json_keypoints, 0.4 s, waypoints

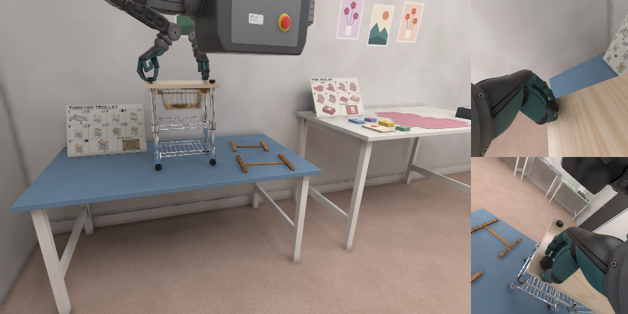R 596 -138 444, 0 0 -100, -96 27 0, 38, tips 15 20 124, 24 73 126, 6 73 125, -10 40 66. L 495 185 449, 0 -1 -100, -4 -100 1, 22, tips 15 -26 125, 24 -62 126, 7 -64 125, -10 -43 55. Base. Camera -744 534 529, 78 -52 -34, -54 -84 2
{"right": {"points": [596.7, -138.0, 564.0, 624.4, -146.0, 444.0, 568.5, -130.5, 444.1], "thumb": [15.4, 20.3, 124.3], "index": [24.2, 73.4, 125.6], "middle": [6.4, 73.1, 125.2], "ring": [-9.8, 40.0, 66.0]}, "left": {"points": [494.0, 186.0, 568.9, 493.7, 163.6, 449.2, 495.5, 205.7, 448.7], "thumb": [15.3, -26.1, 124.6], "index": [24.1, -62.5, 125.7], "middle": [6.8, -63.9, 125.1], "ring": [-10.2, -42.9, 55.3]}, "base": [0.0, 0.0, 0.000]}

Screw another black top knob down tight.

{"right": {"points": [596.5, -137.9, 564.1, 624.2, -145.9, 444.1, 568.4, -130.4, 444.2], "thumb": [15.5, 20.4, 124.3], "index": [24.3, 74.0, 125.0], "middle": [6.6, 73.7, 125.3], "ring": [-9.9, 40.8, 65.4]}, "left": {"points": [492.4, 181.0, 575.2, 492.3, 166.2, 455.3, 493.5, 193.1, 455.0], "thumb": [16.9, -45.4, 118.8], "index": [22.2, -51.8, 122.4], "middle": [7.0, -57.7, 123.3], "ring": [-10.2, -42.9, 55.2]}, "base": [-0.1, -0.1, 0.000]}
